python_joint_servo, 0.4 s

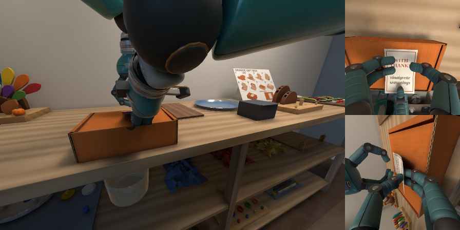R joints 96 34 -87 118 22 -73 -80, 491 88 1003, 78 38 -50, -48 -17 -86, 0, tips 0 -5 145, 12 8 146, -12 8 146. L joints 120 38 -116 69 -53 69 -30, 567 114 998, 2 1 -100, 34 -94 0, 27, tips 0 22 129, 12 -22 131, -12 -21 131. Torso joints 479. Base. Head 0 17. Camera 202 0 1079, 96 0 -30, 0 -100 0
right.servo_j([1.671, 0.590, -1.523, 2.059, 0.387, -1.279, -1.404])
right.gripper.move(0.000)
right.move_thumb(0.000, -0.005, 0.145)
right.move_index(0.012, 0.008, 0.146)
right.move_middle(-0.012, 0.008, 0.146)
left.servo_j([2.087, 0.671, -2.027, 1.197, -0.925, 1.205, -0.518])
left.gripper.move(0.027)
left.move_thumb(0.000, 0.022, 0.129)
left.move_index(0.012, -0.022, 0.131)
left.move_middle(-0.012, -0.021, 0.131)
torso.move(0.479)
base.move(0.000, 0.000, 0.000)
head.move(-0.002, 0.300)

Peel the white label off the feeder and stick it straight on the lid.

right.servo_j([1.672, 0.586, -1.522, 2.056, 0.388, -1.287, -1.401])
right.move_thumb(0.000, 0.006, 0.139)
right.move_index(0.012, -0.001, 0.142)
right.move_middle(-0.012, -0.001, 0.142)
left.servo_j([2.058, 0.660, -2.039, 1.207, -0.941, 1.162, -0.508])
left.gripper.move(0.026)
left.move_index(0.012, -0.022, 0.130)
left.move_middle(-0.012, -0.022, 0.130)
head.move(0.001, 0.301)
